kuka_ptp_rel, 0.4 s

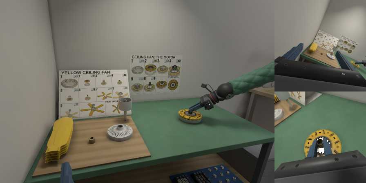R joints 74 92 -110 117 42 -8 -146, 612 -533 65, 70 32 -63, 41 -91 0, 20. L joints -23 -3 21 144 -109 48 -40, 509 284 213, 91 -41 8, -42 -89 20, 110. Torso joints 756. Base. Camera 277 292 416, 66 -69 -29, -72 -69 3

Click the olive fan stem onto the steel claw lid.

R: PTP_REL {A1 0.04, A2 0.09, A3 -0.03, A4 0.11, A5 -0.85, A6 0.02, A7 0.76}
R: GRIP(7.4)
L: PTP_REL {A1 -0.03, A2 0.00, A3 0.00, A4 -0.03, A5 0.06, A6 -0.03, A7 -0.06}
